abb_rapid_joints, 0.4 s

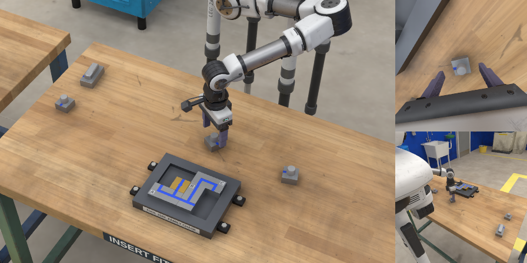R joints -90 108 96 126 79 76 -10, 584 175 56, -1 0 -100, -41 -91 0, 80. Torso joints 637. Base. Camera 1675 896 1452, -56 -40 -73, -59 81 1
MoveAbsJ [-89.7,107.9,95.6,126.4,78.5,75.5,-9.9], vmax, fine, tool0;
g_MoveTo 80.4;
Set_torso [637.3];
Set_base [0.0,0.0,0.0];

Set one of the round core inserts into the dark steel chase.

MoveAbsJ [-89.2,106.9,97.5,126.6,80.5,74.4,-10.5], vmax, fine, tool0;
g_MoveTo 44.2;
Set_base [-0.2,0.1,0.0];
